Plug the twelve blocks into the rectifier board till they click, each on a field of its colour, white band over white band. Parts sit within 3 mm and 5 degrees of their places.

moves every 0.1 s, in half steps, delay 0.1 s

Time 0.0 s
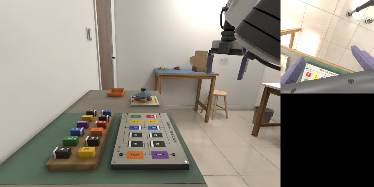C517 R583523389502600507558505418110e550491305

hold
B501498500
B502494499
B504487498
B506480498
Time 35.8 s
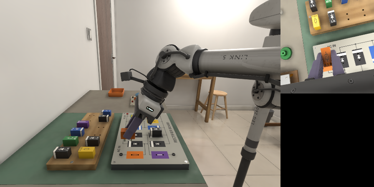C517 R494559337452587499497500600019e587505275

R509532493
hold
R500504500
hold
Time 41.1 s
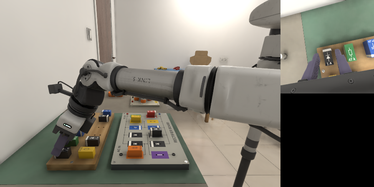C517 R447565332449586499497499600037e555514289

R501518502
hold
hold
hold
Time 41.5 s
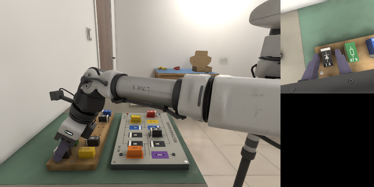C517 R447569332449586499497499600037e555516288

R500500500500500500463
hold
hold
hold
hold
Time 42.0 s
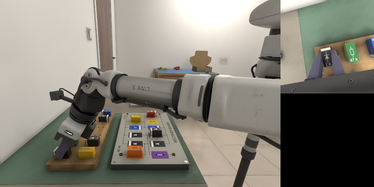C517 R447569332449586499497499600019e555516288

hold
R500488500
R500468500
R506450500
R518440505
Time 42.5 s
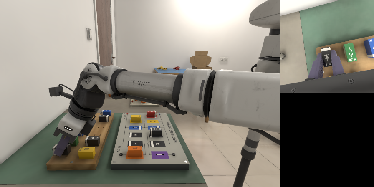C517 R447565332449586499497499600019e555515289

R543448511
R570464520
R590482525
R595492529
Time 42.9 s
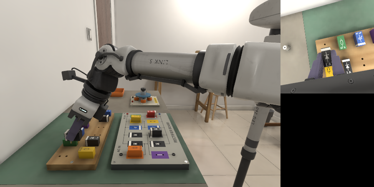C517 R457556335449586499497500600019e560509286

R597498529
R597500529
R597502529
R598502531500502500500
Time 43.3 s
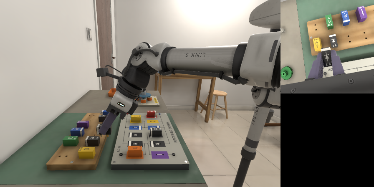C517 R477556342449586498497500600019e572505281

R591512529
R577528524
R554540516
R527542509
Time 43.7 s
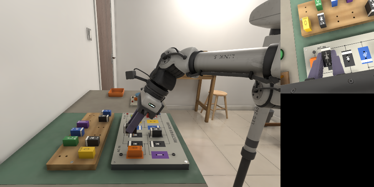C517 R495560347448586498498500600019e581503278

R509530504
R502516501
hold
hold
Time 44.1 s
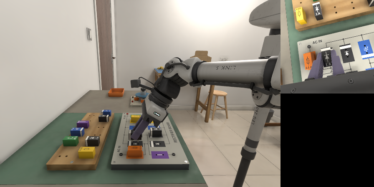C517 R497565348449586499497500600019e581506277

hold
R500506500
R499512498
R499518498
R500520500
